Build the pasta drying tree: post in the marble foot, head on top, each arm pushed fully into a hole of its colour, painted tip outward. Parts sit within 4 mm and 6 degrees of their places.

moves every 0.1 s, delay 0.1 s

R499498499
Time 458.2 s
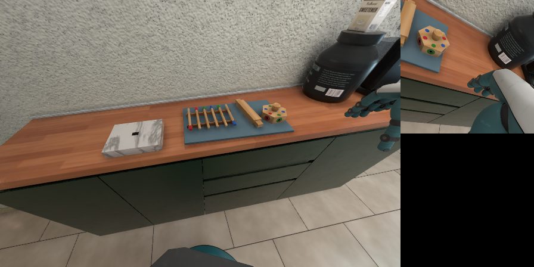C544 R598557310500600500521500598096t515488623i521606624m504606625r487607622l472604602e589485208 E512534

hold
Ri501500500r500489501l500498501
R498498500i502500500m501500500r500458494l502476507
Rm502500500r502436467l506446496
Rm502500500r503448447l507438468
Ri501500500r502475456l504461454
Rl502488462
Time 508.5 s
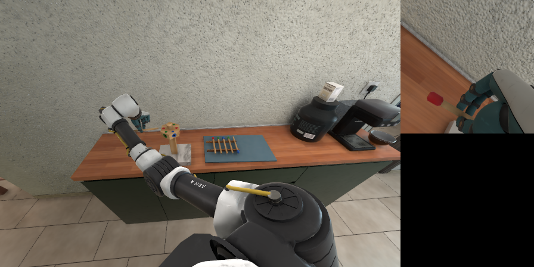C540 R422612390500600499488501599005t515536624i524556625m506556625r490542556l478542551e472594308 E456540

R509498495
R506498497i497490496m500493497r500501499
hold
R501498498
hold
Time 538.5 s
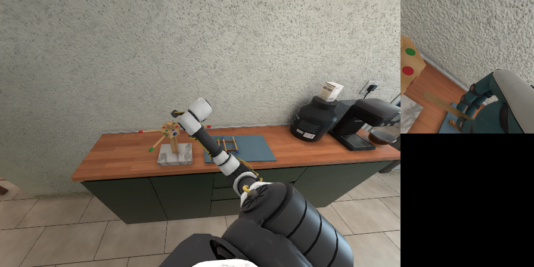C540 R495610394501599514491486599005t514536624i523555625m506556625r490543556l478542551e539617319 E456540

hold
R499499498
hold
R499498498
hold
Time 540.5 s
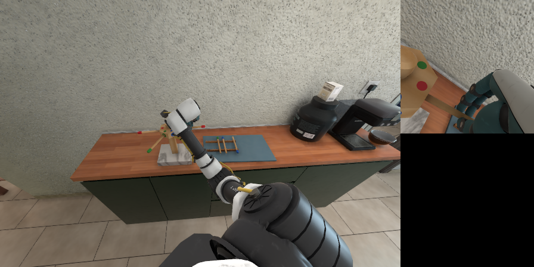C540 R487609393504599515495486599005t513536624i523554625m506556625r490543556l478542551e522619316 E456540

hold
R497498498500502499500
R496497497500504499500
R495497496500504498500
R494498496500503498500
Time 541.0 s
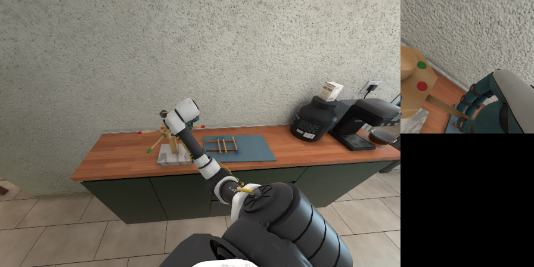C540 R487609393506599514497486599004t513536624i523554625m506556625r490543556l478542551e519619315 E456540

R492499497t506517494
R491499498501501500500
R490499498
R489500498
R489500498
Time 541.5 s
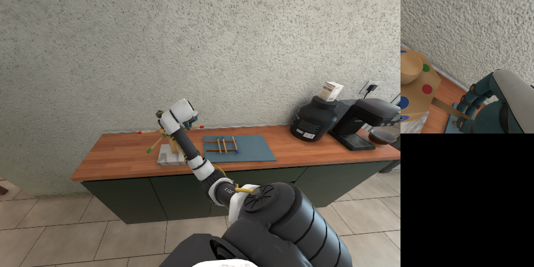C540 R485609392508599515500485599004t514536624i523554625m506556625r490543556l478542551e513620314 E456540

R489500498
R490499498
R491499498
hold
R495499499
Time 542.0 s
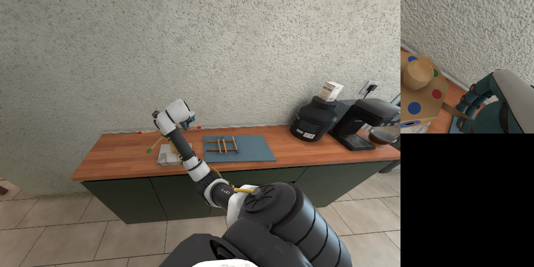C540 R481609392508599515501485599004t514536624i523554625m506556625r490543556l478542551e509619312 E456540

hold
hold
hold
R500499499500500501500
R502500498499500502500
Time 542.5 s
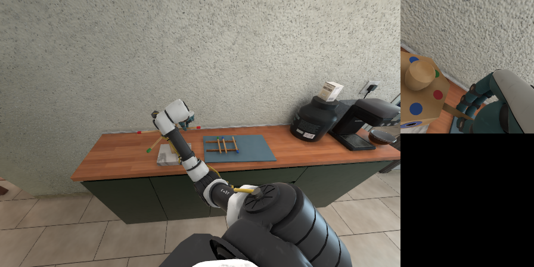C540 R481609392508599515500485599005t514536624i523554625m506556625r490543556l478542551e509619312 E456540

R504501498499501503500
R505501498500501503500
R507501499500501503500
R506500499500501503500t503513496i499493498m500494498
R504499498t501504499i500498499m500498499
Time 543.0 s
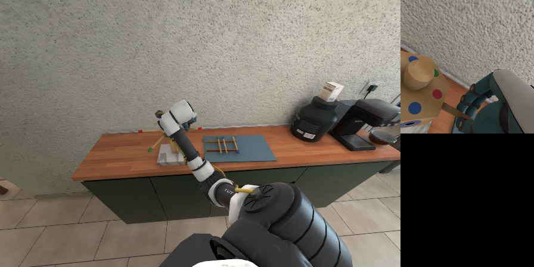C540 R483610392503599514502486599005t515535624i523554625m506556625r490543556l478542551e514620313 E456540

Rt500499500i500501500m500501500
Rt500497500i500503500m500503500
Rt500496500i500505500m500505500
hold
R500498499t500499500i500504500m500503500r500499502l500499502
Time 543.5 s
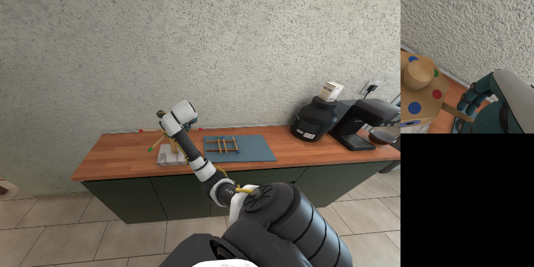C540 R484610392502599514503486599012t515532625i524558625m506560625r490543556l478542551e516620313 E456540

Ri500503500r500499504l500499503
Rm500501500r501497505l501497504
Rr500499506l501499505
Rr500500504
Rr500500504l500500503
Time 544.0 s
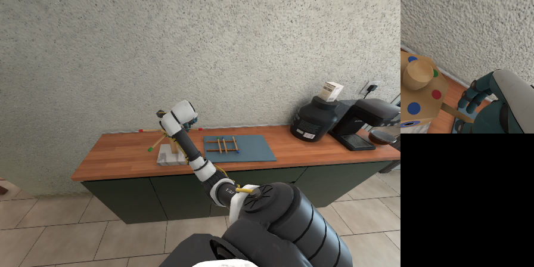C540 R484610392502599514503486599016t515531625i524562625m506562625r490540562l478539556e516620313 E456540

Rr500500502
Rr500500502l500500502
R500495498
R500490497r500500501l501500501
R501483499499498498500
R504478505497493496500
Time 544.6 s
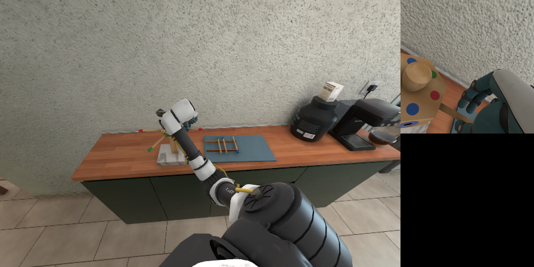C540 R484607391503599513502487599016t515531625i524562625m506562625r490541566l479539559e515619315 E456540

R510480514495487492500
R518486522493481490500
R525494525492477488500
R530499525491475489500
R530509520490474490500
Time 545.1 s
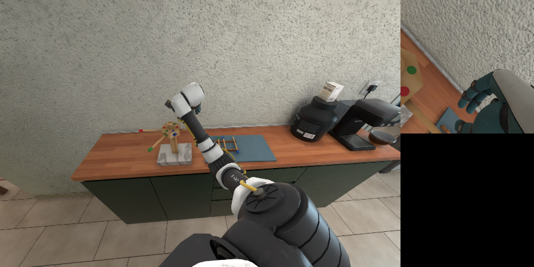C540 R493602401516599505473499596016t515531625i524562625m506562625r490540566l479539559e523610326 E456540

R530520515490474492500
R530530510490474493500
R533535507490474494500
R537535505490473496500
R542533504490473498500
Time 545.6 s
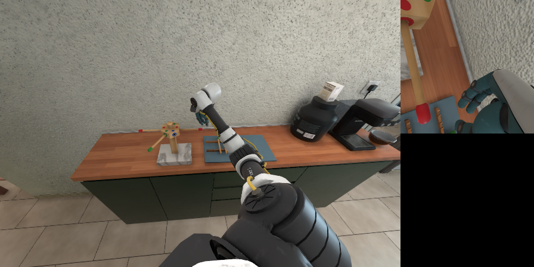C540 R509616407529596498434522572016t515531625i524562625m506562625r490540566l479539559e543601331 E456540

R547529503490473499500
R550526501491473500500
R551525498492474501500
R551527494493475502500
R547527491495477502500
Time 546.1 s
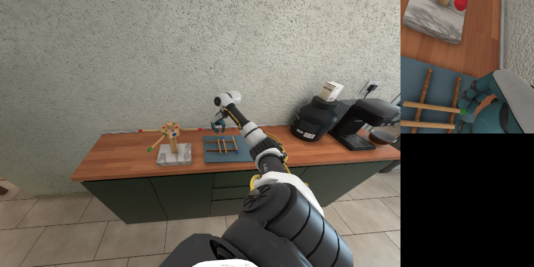C540 R534631409532595496410531530016t515531625i524562625m506562625r490540566l479539559e561592330 E456540

R541524490496481503500
R535520490498484503500
R531519491499487503500
R524517493500491502500
R515514495500495502500
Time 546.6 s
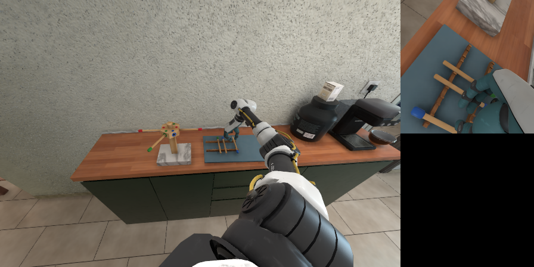C540 R553644405527596500404527501016t515531625i524562625m506562625r490540566l479539559e568587329 E456540

R506509496
R501504497500499500500
hold
hold
hold
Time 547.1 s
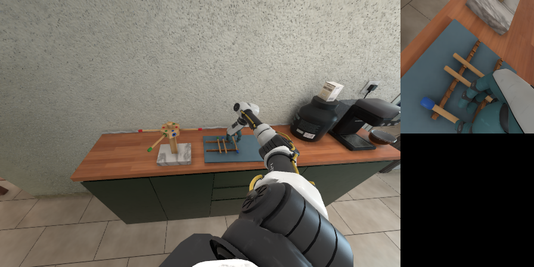C540 R556648405526597501403526497016t515531625i524562625m506562625r490540566l479539559e568588328 E456540

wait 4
R499501497
R500506497
R503513497
R504516497
R503513498
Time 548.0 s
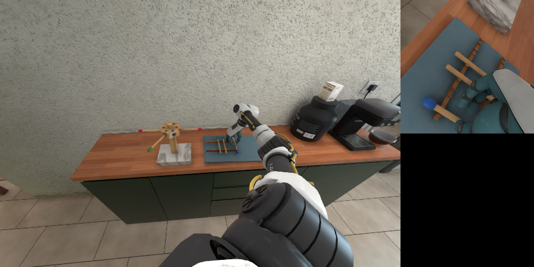C540 R556651404526597501403526498016t515531625i524562625m506562625r490540566l479539559e567589329 E456540

R502508498t500506500i500495500m500495500
R501503498500500500500
R500501497i500495500m500495500
Rt500501500i500495500m500495500
Ri500495500m500499500
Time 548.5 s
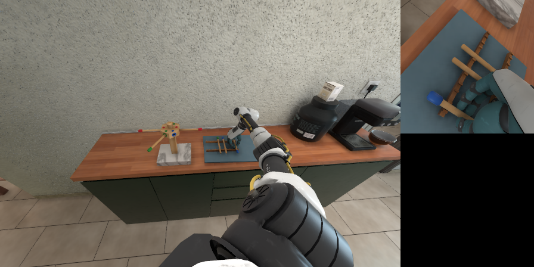C540 R558656404526597501403526497008t515535625i524558625m506558626r490540566l479539559e563591329 E456540

Rt501508498i499498499m500498499
Rt502516495i498496498m500496497r500500497l500500498
Rt502521492i498494497m500493496
R499495498t502519493r500500497l501500497
R499490498i499491496m499492496r500500497
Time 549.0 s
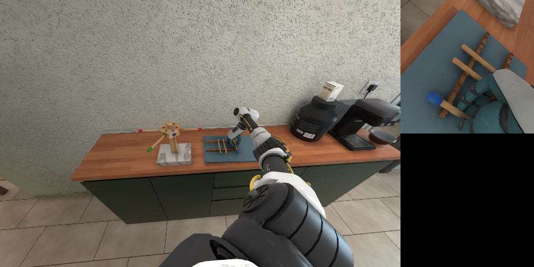C540 R558656404526597501403526497005t515536624i523556626m506557625r490540564l479539558e564591329 E456540

R497480497500499500500l501501498
R494469495499498501500m499491496r500500497l500500498
R485463488497495503500
R472463477494490505500i498492497r500500497l500500498
R463468467490486506500
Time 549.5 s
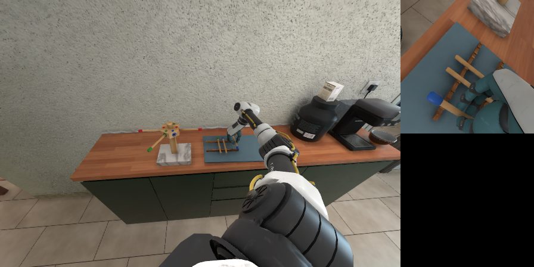C540 R555646403524597500403524494004t515537624i525556625m506557625r490540560l479539555e569587328 E456540

R459473461488483506500r500501497l500501498
R457476458488482507500
R457477457489482507500
R457477458490484508500r500501499l500501499
R456478460492486508500
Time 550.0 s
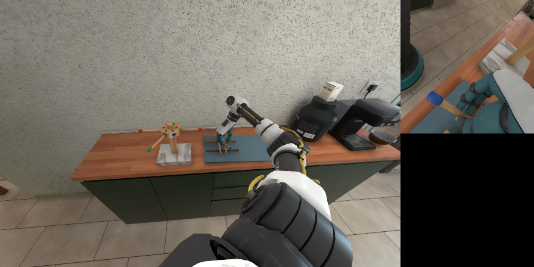C540 R534632384516598488408510463005t515537624i524556625m506557625r490541557l478540552e573583327 E456540

R453478463494489510500
R450477466497492511500r499501499l500501499
R448477471499496513500
R446478474500499514500
R448479478501501514500
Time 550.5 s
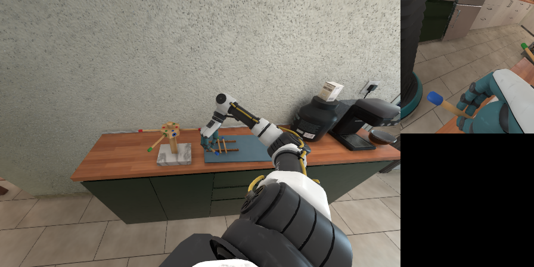C540 R510622367502598482416492447005t515537624i524556625m506557625r490542556l478542551e574584327 E456540

R453480481502502513500
R460482485502502512500
R465484489501501510500
R471486495501501508500
R478490500500501505500
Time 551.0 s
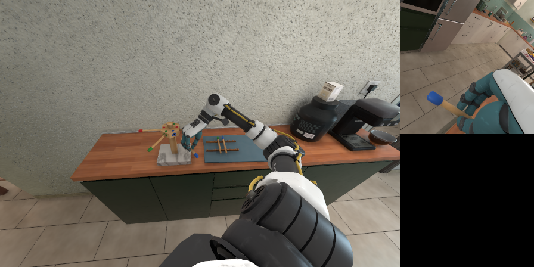C540 R488613358481597485418476448005t515537624i524556625m506557625r490542556l478542551e570588327 E456540

R486495504500501503500
R492498504
R496499503
hold
hold
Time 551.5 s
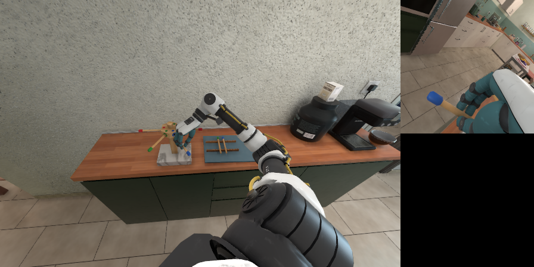C540 R481611360476596485419472449005t515537624i524556625m506557625r490542556l478542551e563594328 E456540

R500498498
hold
hold
R498499502
R497499504
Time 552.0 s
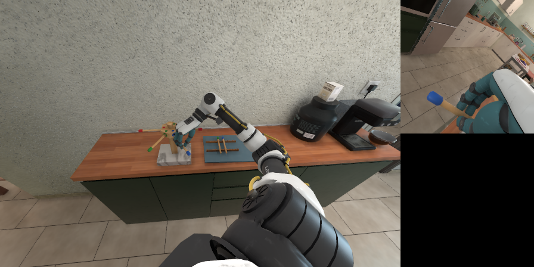C540 R481610360476596485419472449005t515537624i524556625m506557625r490542556l478542551e563594328 E456540

R497499505
R497499504
R497499503
R497498503500500499500
R497497503499500499500t503517494i497491497r500501500
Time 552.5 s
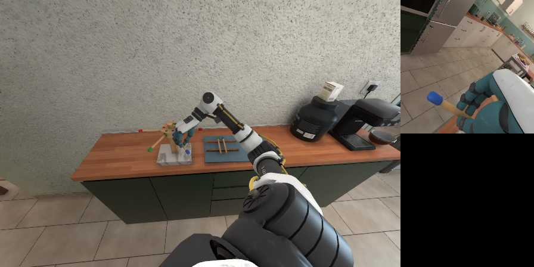C540 R479611362476596485419472449005t515537624i524556625m506557625r490542556l478542551e559596329 E456540

R496497504499500499500
R496497505498500499500
R495495505498500498500
R495496505
R495496504499500499500
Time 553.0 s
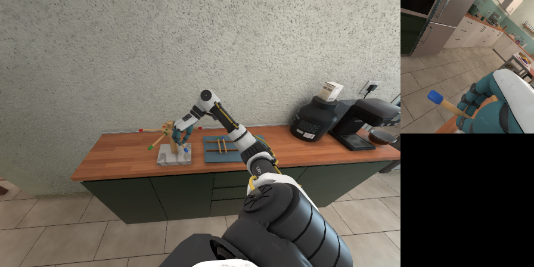C540 R478610365478596482418472449005t516537624i523557626m506556625r490543556l478542551e552598331 E456540

hold
hold
R499499502
R499499502500501500500
R498499501t500517494
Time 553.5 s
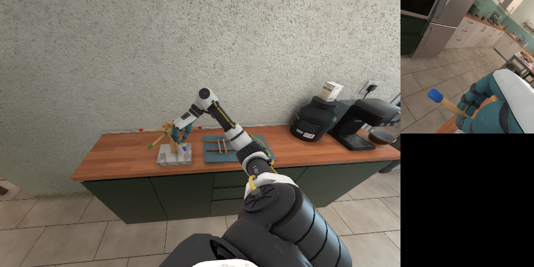C540 R477609366479596481418472449005t516537624i523557626m506556625r490543556l478542551e549598332 E456540

hold
R499499501500499500500
R500499502500497500500
R501498503500496500500
R502498504499494500500
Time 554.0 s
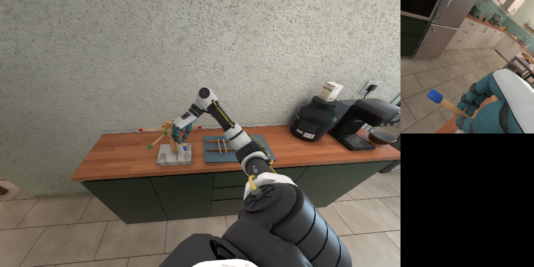C540 R477609367480596480419472448004t516537624i523557626m506556625r490543556l478542551e548598332 E456540

R501498505499494499500
R499498505
R496499505t499516494i499490496
R496499505
R495499506
